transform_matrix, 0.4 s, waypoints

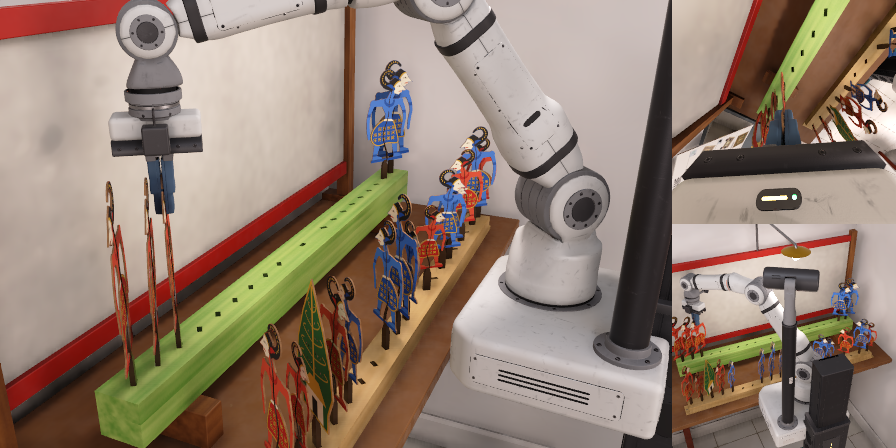R 502 416 1148, -1 1 -100, -79 -62 1, 2. Base. Camera -90 1073 1468, 42 -82 -38, -89 -46 0
matrix: 0.618 -0.786 -0.013 0.502 -0.786 -0.618 0.005 0.416 -0.012 0.007 -1.000 1.148; gripper: 0.002
base: 0.000 0.000 0.000

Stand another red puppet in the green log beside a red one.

matrix: 0.618 -0.786 -0.009 0.502 -0.786 -0.618 0.003 0.416 -0.008 0.005 -1.000 1.143; gripper: 0.000
